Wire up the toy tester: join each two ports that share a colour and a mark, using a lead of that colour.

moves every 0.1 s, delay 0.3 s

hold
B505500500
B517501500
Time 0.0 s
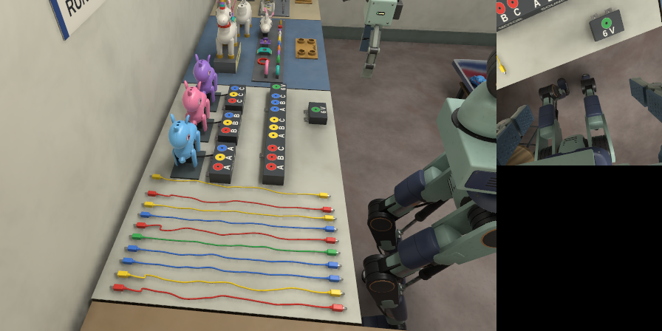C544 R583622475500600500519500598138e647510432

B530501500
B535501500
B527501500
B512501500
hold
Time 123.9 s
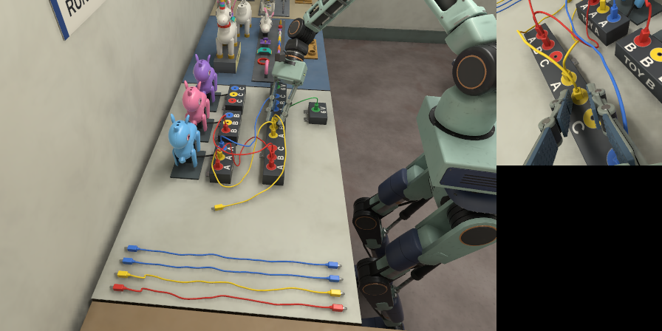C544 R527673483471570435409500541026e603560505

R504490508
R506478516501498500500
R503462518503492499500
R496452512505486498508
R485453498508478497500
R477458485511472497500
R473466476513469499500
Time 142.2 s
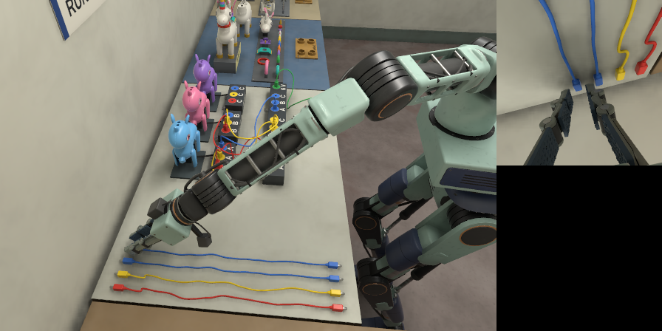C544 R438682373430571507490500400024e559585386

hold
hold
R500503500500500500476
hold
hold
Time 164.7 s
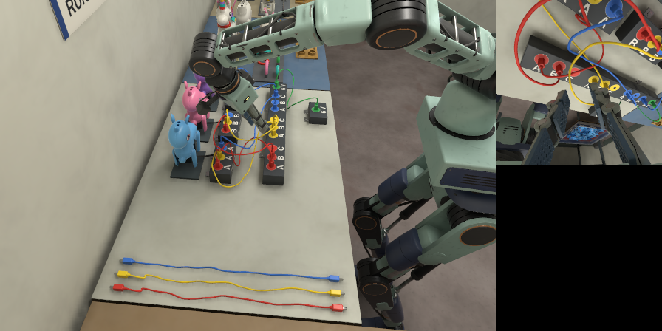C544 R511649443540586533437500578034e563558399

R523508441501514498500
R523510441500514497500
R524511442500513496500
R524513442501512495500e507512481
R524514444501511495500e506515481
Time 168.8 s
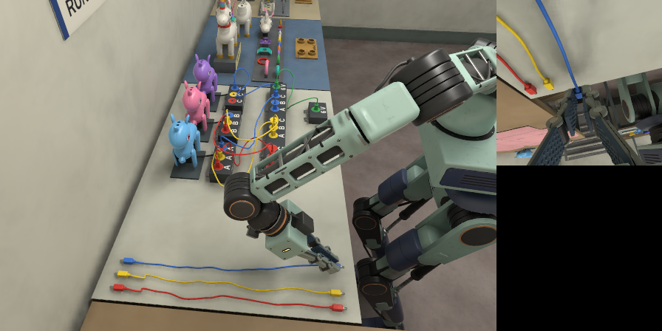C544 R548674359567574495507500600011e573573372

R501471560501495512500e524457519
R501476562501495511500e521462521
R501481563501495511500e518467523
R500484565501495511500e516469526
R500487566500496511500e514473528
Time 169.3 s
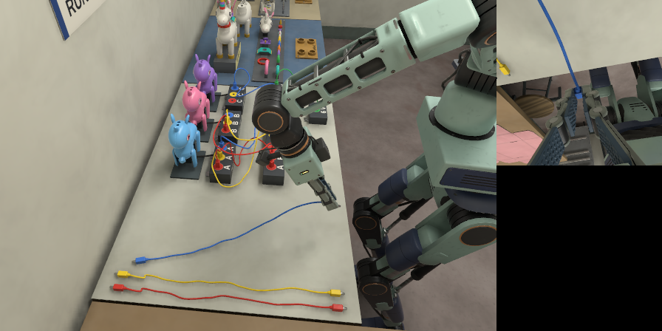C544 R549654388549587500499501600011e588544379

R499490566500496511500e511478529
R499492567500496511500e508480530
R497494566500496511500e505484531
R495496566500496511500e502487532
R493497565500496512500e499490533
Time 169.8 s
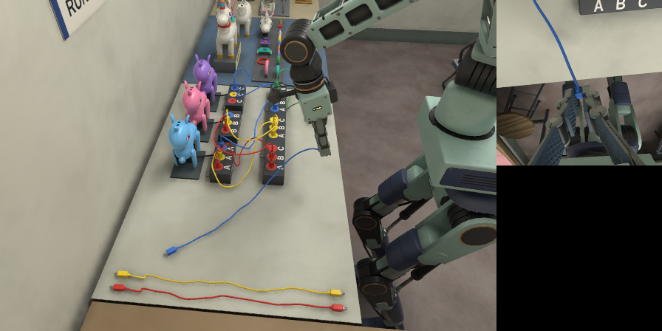C544 R550646423529596502491501600011e596528394

R491497566499496513500e496491535
R486498564498495513500e493495536
R481499562498495515500e490499538
R472500557498494517500
R464500551497494519500
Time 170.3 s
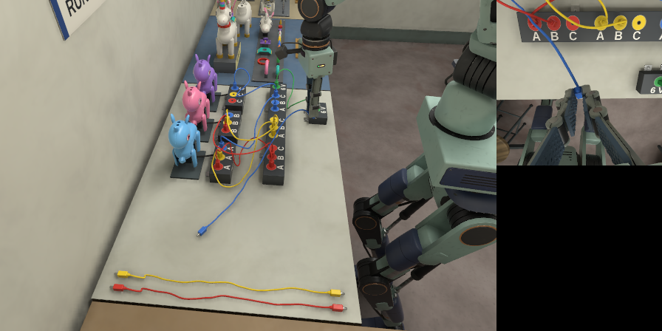C544 R548644459507600500483501599011e596521413

R453500543495493520500
R446501533494493521500
R441503521494493521500e479519537
R438506513493493521500e477524536
R439513508492493520500e475530538
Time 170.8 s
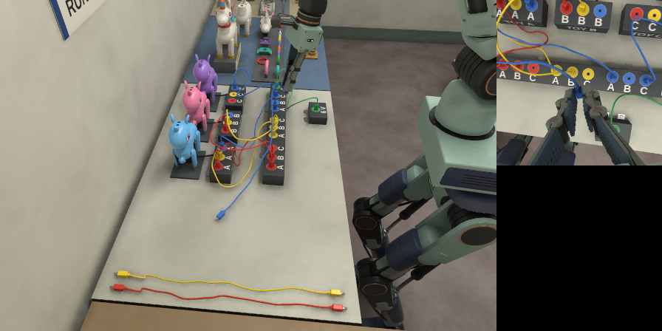C544 R531644488477597492471501596011e588523436

R443522506492494519500e475536538
R458535503495496514500
R475543501497498509500
R488539499
R495530498499500502500
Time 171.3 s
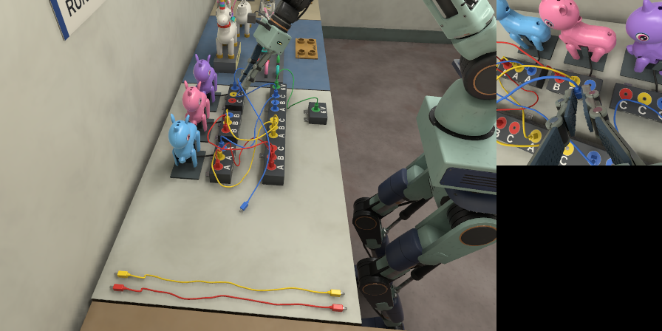C544 R500650497447581475459501591011e575539457

R498516497
hold
R500500499
hold
R500502499
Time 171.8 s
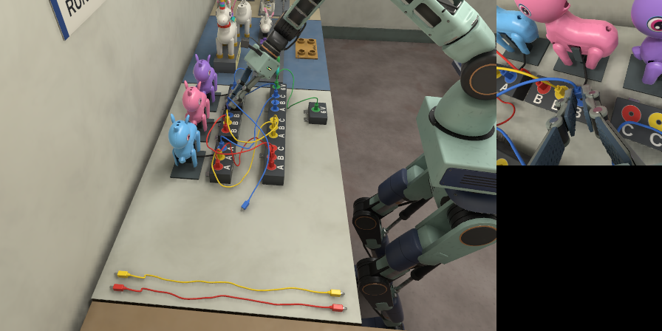C544 R493668498441575471457500590011e569551466

R500506499498500503500
R501510499496500506500
R501509501497500505500
R501507501
R500505499
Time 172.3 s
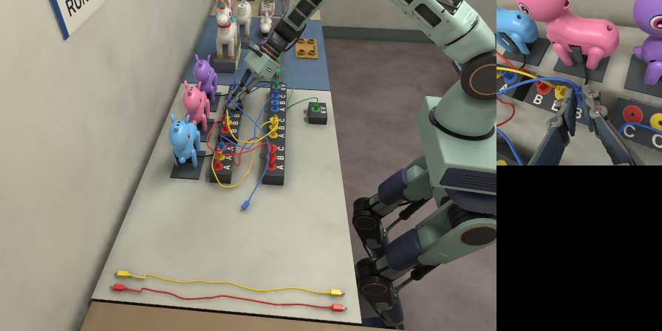C544 R493669497440574471457500590011e569552467

R500505499
hold
hold
hold
R500509499
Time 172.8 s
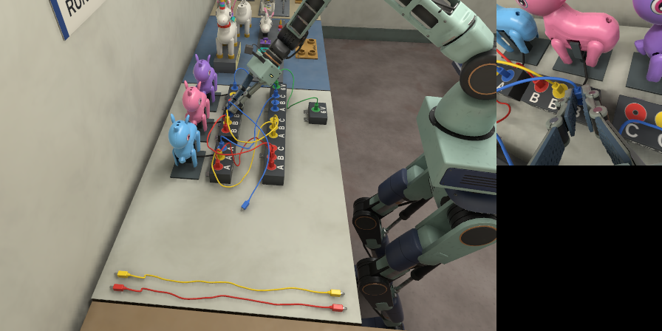C544 R493672497436571469457500590011e569555471

R499516499
R499518499
R500519500
R500520499
hold
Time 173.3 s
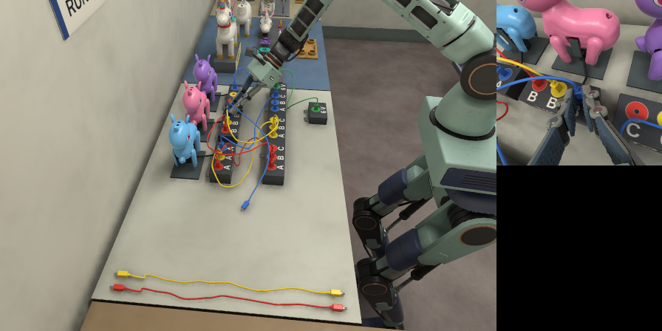C544 R493674497435569469457500590011e568557472

hold
R500510499e495501492
R500502499
R500500499
hold
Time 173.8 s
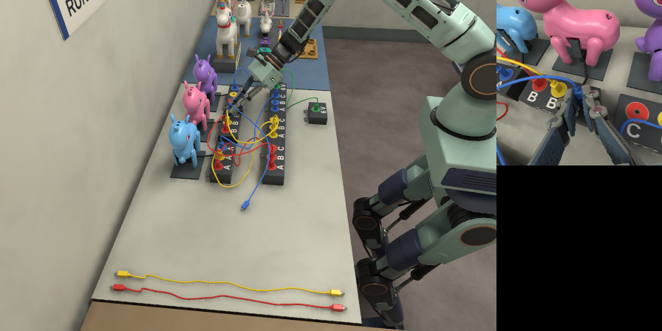C544 R493674497434568468456500590011e568558473

R500500500
hold
hold
R500500500500500500515
hold
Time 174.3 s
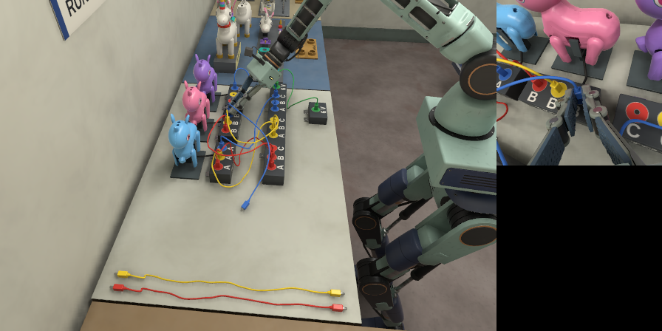C544 R493674497436570469457500590011e568557471

hold
R500500500
hold
hold
R508490504
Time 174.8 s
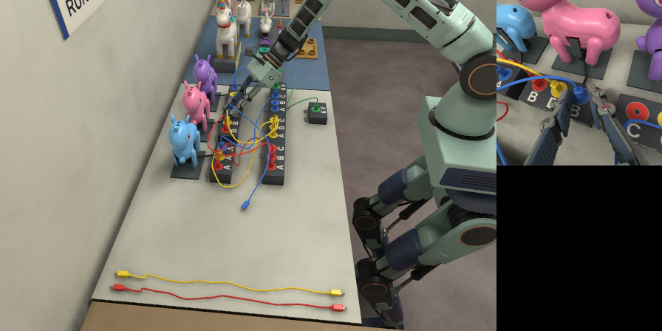C544 R493674497436570469457500590026e568557471

R517479508500500499500
R522464510502501497500
R522453508503501494508
R516444500505503488500
R508442491507506483500e515459447
R503449477507512480500e512467437
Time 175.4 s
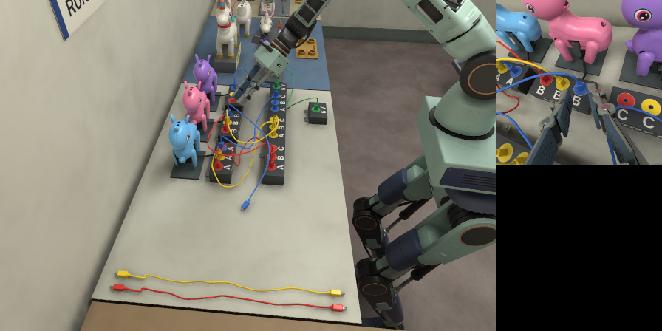C544 R500662500438573471458500591026e572549469

R500456468506518478500e511475434
R500467462505523480500e508486437
R499476459503526482500
R500484457501528483500
R501489457500529485500
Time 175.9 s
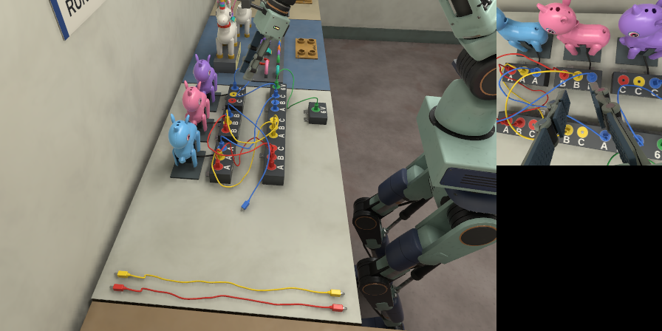C544 R504634491462592491479501598034e581529442

R501494456498530486500
R501495456497530487500e487518466
R502498458495530488500e487519472
R502501458494531490500
R502504460493531491500
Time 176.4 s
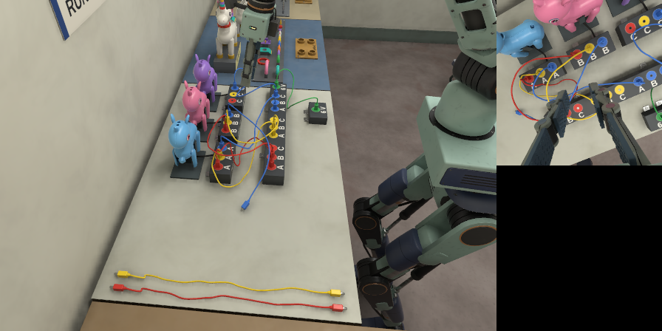C544 R505627467489599504533500594034e580531416

R502506460492531492500
R502508461492531493500
R501510462492531495500
R501514463491531496500e498507489
R501518465491531497500e500506488
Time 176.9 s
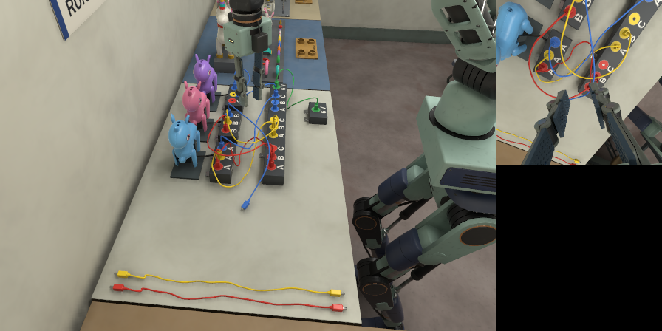C544 R506628445506600494580499560034e575539405

R500521467492531498500e504504487
R500525467492532500500e506503485
R499530469493532501500
R498536471494531501500
R497541473495530501500
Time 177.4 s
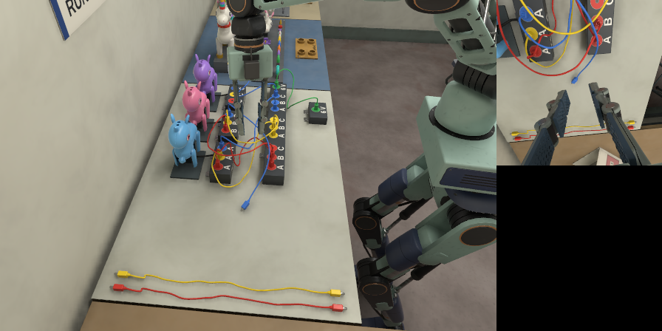C544 R506638425502597475600499504034e575543398

R496545476496529502500e502513480
R497547481497525502500e498518480
R497545486498520502500e495520484
R498536492499513501500
R499526495500506501500
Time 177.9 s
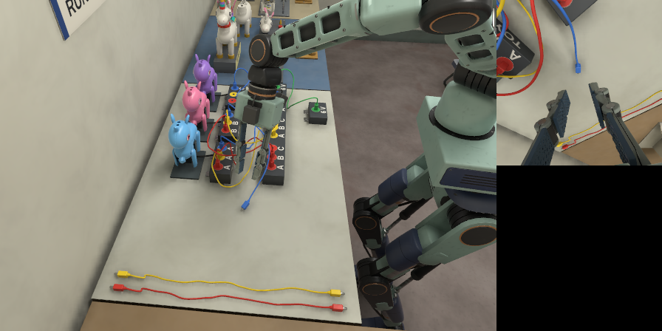C544 R504660411483594470586499449034e577547388

R499514498
R500504500500500500500
R500500500
R500500500500500500500
R500501500500500500494
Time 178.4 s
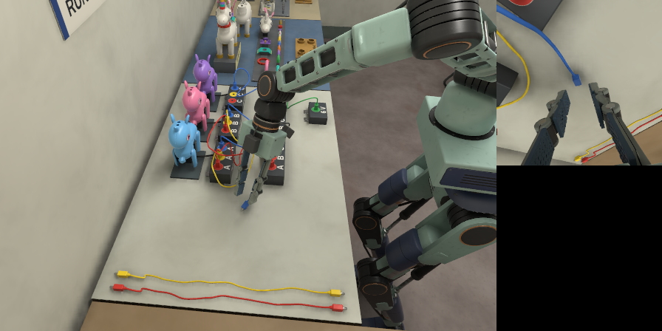C544 R503675407477593472576500435034e574555383

R501506501
R501512501501500500492
R501515501
R500513500
R500509500e497508497
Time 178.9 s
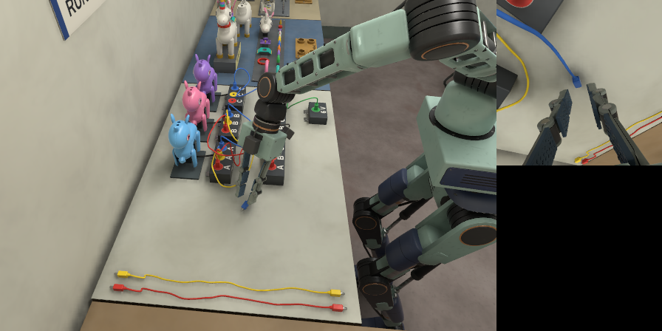C544 R504677408477593473576500435027e573555384

R500506501
hold
R500501500
R500500500500501500476
hold
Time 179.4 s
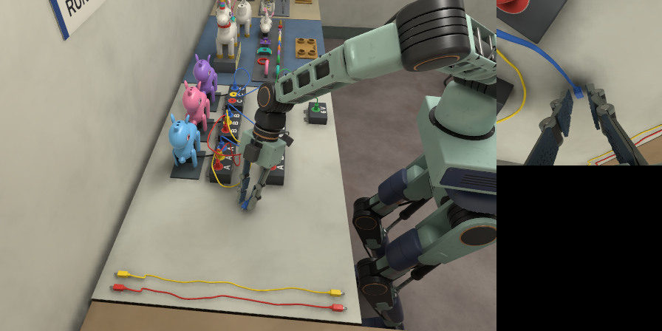C544 R504682408477594473576500435025e571560383

R500500500
hold
hold
hold
hold
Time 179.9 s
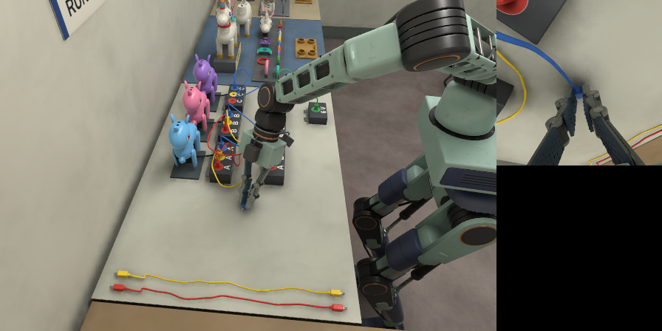C544 R504682408477594473576500435012e571560383

hold
R500487502501498500500
R500472505501496499500
R501457510502493498500e511479506
R500449516503489497500e511478507
R500445521505485497500e508480511
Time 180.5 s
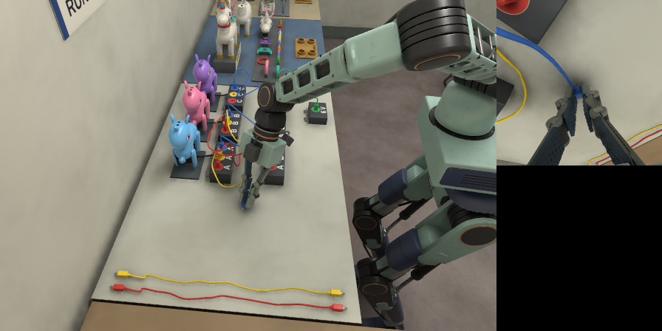C544 R504680408477594474577501436011e572558383

R501446527506483496500e505482513
R501447531507481496500e502486515
R501450535509480496500
R501456540510479496500
R501462544511477497500
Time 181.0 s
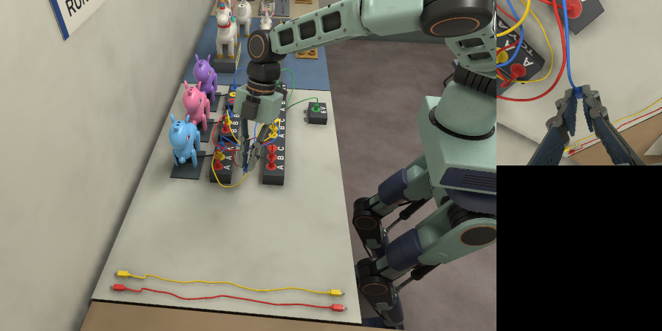C544 R504653418487596477589501454011e577547388

R502471548513476498500
R503478551514477499500e497498508
R504487553514477501500e498498506
R504495554514476502500
R506501554514476503500
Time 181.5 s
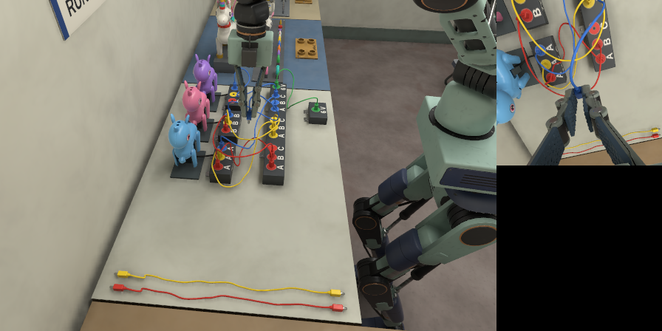C544 R505630440500600494600500495011e577541397

R507504554513475504500
R509508553511474505500e509485515
R511509552510472506500e511481522
R512508547508471506500e515476532
R514507542505469506500e518474543
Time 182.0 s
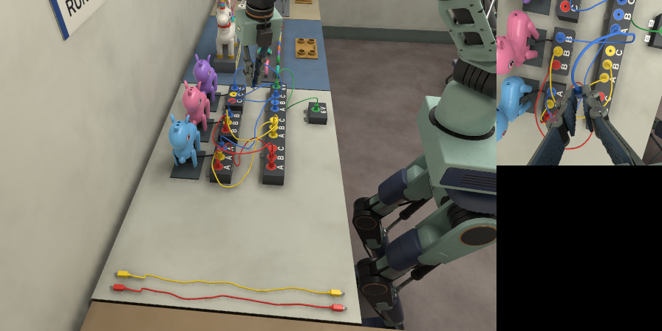C544 R508627470493598517592499539011e578538402

R516506537503468505500
R517505534503467504500
R518504530502467504500
R519506526502468505500
R521511523502470509500
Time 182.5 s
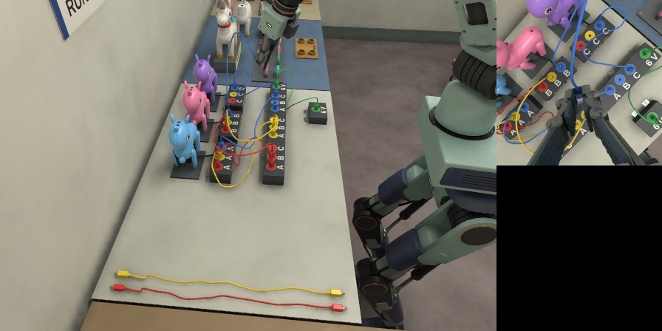C544 R516632494472594519556500583011e586526422

R522516523501473513500
R520526520501481516500e504508545
R517538515500490519500e495517547
R513545512500496518500
R509548510500499514500
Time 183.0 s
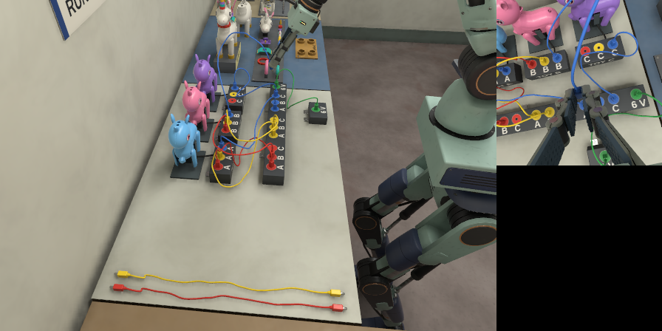C544 R527638509453588500502501600011e595521449

R505546505500500508500
R502538502501500504500
R501524501
R501511500
hold
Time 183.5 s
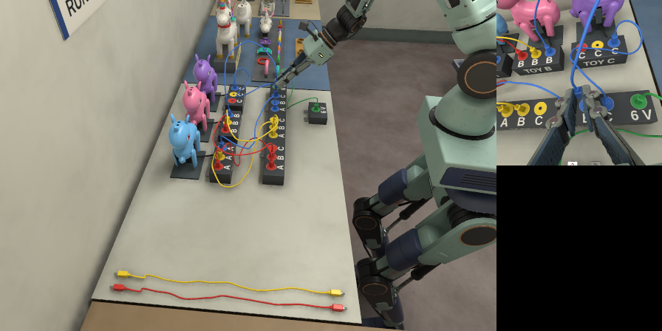C544 R533661514431572494493501600011e589535473

hold
R500500500
hold
hold
hold
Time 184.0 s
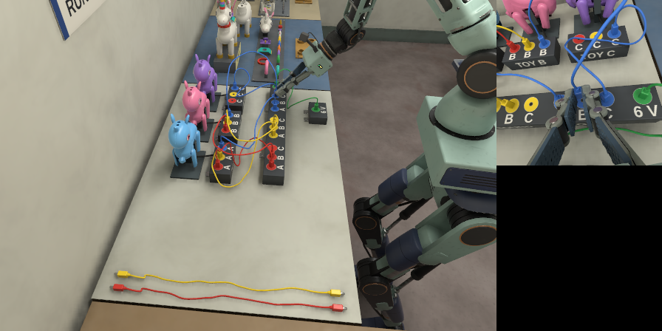C544 R533667514430571495492499600011e586539476

hold
hold
hold
hold
hold
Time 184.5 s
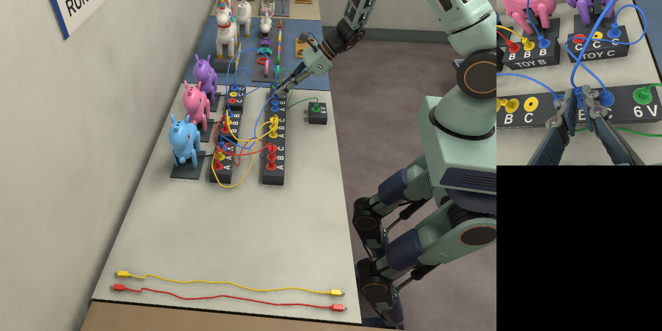C544 R533667514430571495492500600011e586540476

R500506500
R501511500499500500500
R500510501
R500506501
R500505500
R500505500
